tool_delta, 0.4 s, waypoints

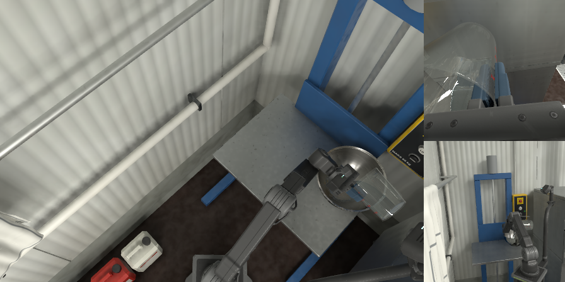R 486 1281 367, 68 10 -73, -73 -2 -69, 7. Camera 2316, -1 91 41, 100 1 0

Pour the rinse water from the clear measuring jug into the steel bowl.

R504500488500519500493
